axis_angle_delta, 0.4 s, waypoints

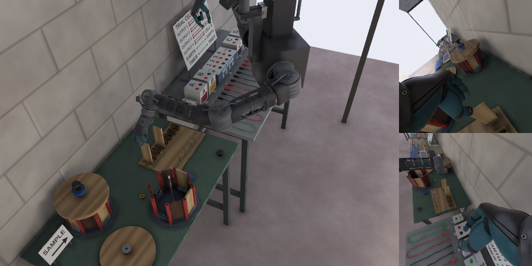R 252 -321 496, -38 28 -88, 92 6 -38, 13, tips 15 27 125, 15 66 126, 6 43 74, -10 40 66. L 700 116 192, 0 0 -100, -68 -73 0, 22, tips 15 -28 125, 24 -65 126, 6 -65 126, -10 -41 66. Base. Camera 669 1364 1434, -14 -69 -71, -97 25 -6

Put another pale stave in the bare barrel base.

right position: 0.0 0.0 0.0; rotation: 0.91 -0.24 -0.35 0.1; thumb: 0.0 0.0 0.0; index: 0.0 0.0 0.0; middle: 0.0 0.0 -0.1; ring: 0.0 0.0 0.0
left position: -0.1 -1.5 -4.3; rotation: 0.07 0.10 0.99 0.9; gripper: 2.2; thumb: 0.0 0.1 0.0; middle: 0.0 0.0 0.0; ring: 0.0 0.0 -0.1
